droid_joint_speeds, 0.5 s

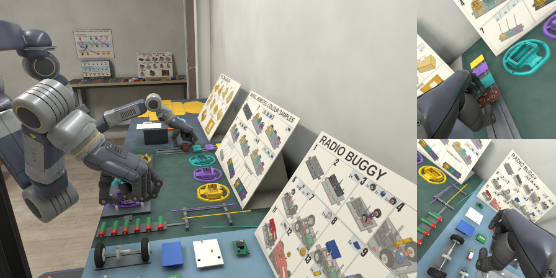R joints 28 35 20 110 17 -115 -36, 422 -411 165, 0 0 -100, 100 0 0, 28, tips 16 17 107, 16 76 108, 6 44 74, -10 40 66, -21 39 60. L joints 30 27 -30 85 13 -69 2, 581 249 15, 3 0 -100, -100 0 -3, 12, tips 17 -28 106, 17 -66 107, 6 -44 64, -10 -41 57, -22 -41 51. Torso joints 563. Base. Camera 492 -911 473, 15 93 -34, 99 -17 -2

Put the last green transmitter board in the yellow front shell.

[0.00, 0.00, 0.00, 0.00, 0.00, 0.00, 0.00, 0.71, 0.000, 0.000, 0.000, 0.000, 0.000, 0.000, 0.000, 0.000, 0.000, 0.000, 0.000, 0.000, 0.000, 0.000, 0.000, -0.01, -0.46, -0.11, 0.70, -0.40, -0.22, 0.10, 1.00, 0.000, 0.000, 0.000, 0.000, 0.000, 0.000, 0.000, -0.001, -0.002, 0.000, -0.005, -0.003, 0.000, 0.000, 0.000, 0.000, 0.000, 0.000, 0.000]
